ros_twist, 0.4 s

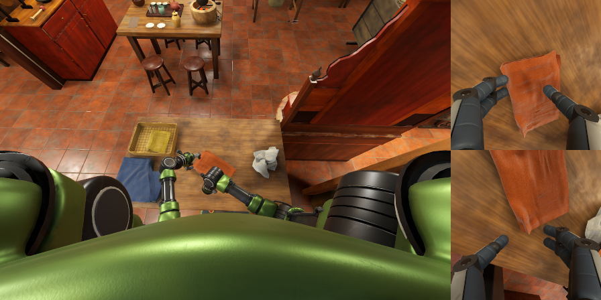R 267 53 899, 23 -23 -95, 63 -71 33, 57, tips 0 -37 146, 12 36 146, -12 36 146. L 415 196 899, 21 -19 -96, 64 -72 28, 56, tips 0 37 145, 12 -36 147, -12 -36 147. Base. Head 0 66. Camera 91 1 1810, 41 0 -91, 0 -100 0

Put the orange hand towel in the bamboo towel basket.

right_twist: {linear: {x: 0.020, y: 0.032, z: 0.016}, angular: {x: 0.19, y: 0.12, z: -0.54}}
right_gripper: {position: 0.056}
right_thumb: {thumb_x: 0.000, thumb_y: 0.000, thumb_z: 0.000}
right_index: {index_x: 0.000, index_y: 0.000, index_z: 0.000}
right_middle: {middle_x: 0.000, middle_y: 0.000, middle_z: 0.000}
left_twist: {linear: {x: 0.065, y: -0.070, z: 0.016}, angular: {x: 0.17, y: 0.12, z: -0.54}}
left_gripper: {position: 0.056}
left_thumb: {thumb_x: 0.000, thumb_y: 0.000, thumb_z: 0.000}
left_index: {index_x: 0.000, index_y: 0.000, index_z: 0.000}
left_middle: {middle_x: 0.000, middle_y: 0.000, middle_z: 0.000}
cmd_vel: {linear: {x: 0.000, y: 0.000}, angular: {z: 0.000}}
head: {pan: 0.00, tilt: 0.00}
